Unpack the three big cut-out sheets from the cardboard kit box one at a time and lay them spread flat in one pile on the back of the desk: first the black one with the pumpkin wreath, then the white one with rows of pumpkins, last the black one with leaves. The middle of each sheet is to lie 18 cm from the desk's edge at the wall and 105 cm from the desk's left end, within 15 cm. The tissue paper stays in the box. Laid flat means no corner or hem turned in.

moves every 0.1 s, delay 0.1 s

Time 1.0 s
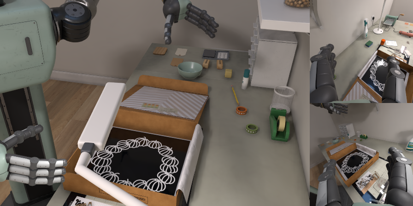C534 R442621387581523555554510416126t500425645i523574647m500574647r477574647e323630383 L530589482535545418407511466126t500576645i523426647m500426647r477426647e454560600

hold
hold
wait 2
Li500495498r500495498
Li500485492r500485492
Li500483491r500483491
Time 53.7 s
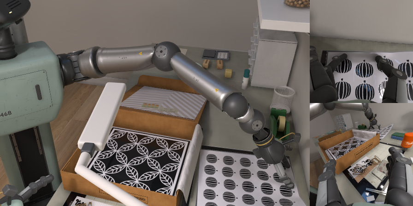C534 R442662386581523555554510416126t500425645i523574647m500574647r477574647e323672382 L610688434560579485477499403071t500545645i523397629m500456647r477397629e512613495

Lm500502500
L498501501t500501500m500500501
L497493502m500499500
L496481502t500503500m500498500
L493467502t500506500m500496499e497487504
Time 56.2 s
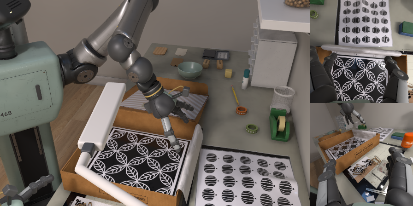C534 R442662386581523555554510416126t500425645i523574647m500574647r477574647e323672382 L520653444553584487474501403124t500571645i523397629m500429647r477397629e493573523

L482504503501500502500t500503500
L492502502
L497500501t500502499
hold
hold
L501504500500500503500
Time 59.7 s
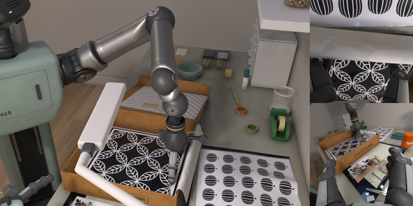C534 R442662386581523555554510416126t500425645i523574647m500574647r477574647e323671383 L521687444507600498473500404122t500569644i523397629m500430645r477397629e507591517

Lt500494502i500501501m500512503r500501501
Lt500483505i500505504m500529505r500505504
Lt500472505i500506505m500545503r500506505
Lt500498501i500499499m500507502r500499499
L500504501t500492501i500501500m500517502r500501500
L500505501t500494500i500506505m500514501r500506505
Lt500494500i500506505m500510501r500506505
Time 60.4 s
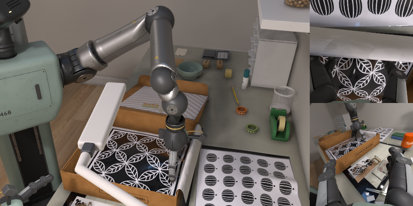C534 R442662386581523555554510416126t500425645i523574647m500574647r477574647e323671383 L521686444507600498473500404104t500563646i523400631m500441648r477400631e507590517

Lt500495500i500506505m500509501r500506505
L500504501i500507505m500507500r500507505
Lt500498500m500505500
Lt500499500i500502501m500504500r500502501
Li500499499m500504500r500499499
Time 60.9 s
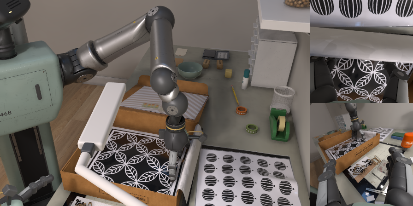C534 R442662386581523555554510416126t500425645i523574647m500574647r477574647e323671383 L521686444507600498473500404101t500561646i523410639m500442647r477410639e507590516

Lt500498500i500497497r500497497
Lt500494500i500495496m500510501r500495496
Lt500484501i500498498m500524501r500498498
Lt500474501i500502502m500539498r500502502
Lt500470499i500505503m500546495r500505503
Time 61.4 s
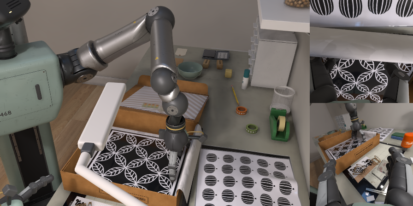C534 R442662386581523555554510416126t500425645i523574647m500574647r477574647e323671383 L521686444507600498473500404100t500560645i523407636m500442646r477407636e507590517

Lt500472498i500507504m500542493r500507504
Lt500472495i500507504m500535490r500507504
Lt500475495i500506504m500523492r500506504
Lt500483497i500506503m500509498r500506503
L499503503501500500500t500484497i500507503m500504501r500507503
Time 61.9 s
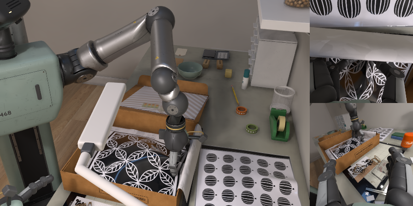C534 R442662386581523555554510416126t500425645i523574647m500574647r477574647e323671383 L521686444506600497473499404028t500533644i523415641m500487640r477415641e507591517

Lt500490499i500506503m500498503r500506503
Lt500493500m500498503
L500502502t500492499i500499500m500501502r500499500
L500499502t500484496i500496498m500512497r500496498
L500496502t500475491i500497498m500525488r500497498
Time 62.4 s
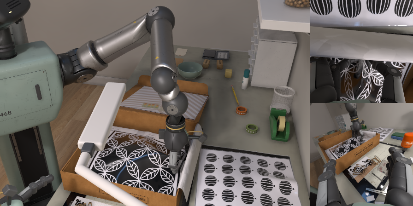C534 R442662386581523555554510416126t500425645i523574647m500574647r477574647e323671383 L520686444506600497473499404021t500526644i523422645m500487642r477422645e507591517

L500494502t500475491i500499500m500526487r500499500
L499494501t500479492i500502501m500523488r500502501
L499496501t500482493m500520490
L499498501t500485494i500503501m500519491r500503501
Lt500487495m500516493
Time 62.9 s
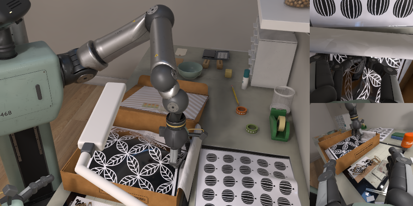C534 R442662386581523555554510416126t500425645i523574647m500574647r477574647e323671383 L521684444506600498473499404002t500514642i523420644m500495641r477420644e506589517

Lt500485494m500518491
Lt500481492m500523487
Lt500480491m500524486
Lm500525486
Lm500525485
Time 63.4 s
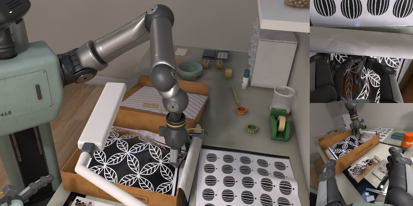C534 R442662386581523555554510416126t500425645i523574647m500574647r477574647e323671383 L521684444506600498473500404000t500512643i523422645m500495642r477422645e506589517

Lt500481490
Lm500525485
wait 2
Lt500480490
L499498501t500482491m500523486
L498491501499500497500t500484493m500520489
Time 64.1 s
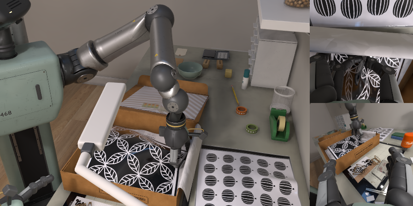C534 R442662386581523555554510416126t500425645i523574647m500574647r477574647e323671383 L521684444506600498473500404000t500512643i523422645m500496642r477422645e506589517

L496482501498500494500t500485494m500518491
L493471502497500490500t500487494m500517492
L492461502497499486500t500487494m500516492
L491453502496500484500t500487494m500516492e483478509
L491449502496501484500t500487495m500515493e481478510
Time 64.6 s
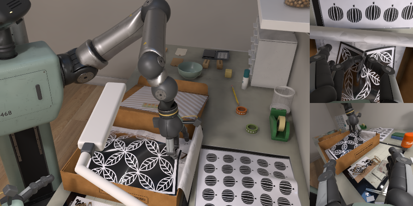C534 R442662386581523555554510416126t500425645i523574647m500574647r477574647e323671383 L519672445521598494473499404000t500512643i523422645m500496643r477422645e502583522

L493448502496501485500t500488495e475473511
L495447502496502486500e470470511
L497446502496504488500e472475514
L498448501496505490500e478483514
L500447500496506491500e481487514
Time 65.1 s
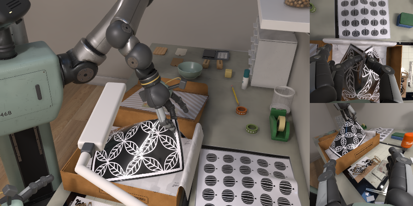C534 R442662386581523555554510416126t500425645i523574647m500574647r477574647e323671382 L516644446545588485469499405000t500512644i523422645m500495643r477422645e489569530

L501447501497506492500m500515493e483489513
L501447501497506492500e484491512
L501448501497506492500
L501448501497506492500
L501448501496506492500
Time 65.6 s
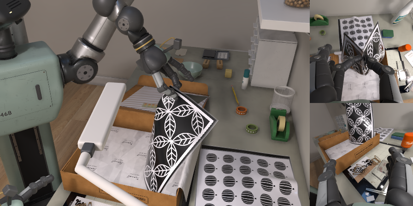C534 R442662386581523555554510416126t500425645i523574647m500574647r477574647e323672382 L517615446556579474459499409000t500513644i523422645m500495643r477422645e479564538

L501453501497506493500
L501457500497506493500
L501469500498504495500e495498502
L500479501498502496500
L500490501499501498500
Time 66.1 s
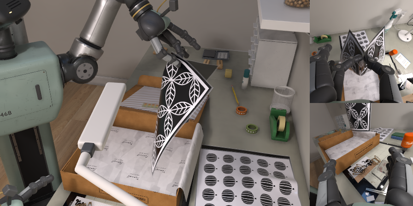C534 R442662386581523555554510416126t500425645i523574647m500574647r477574647e323672382 L517591445562570464449500414000t500513644i523422645m500495643r477422645e472561543

L500496501
hold
hold
hold
hold
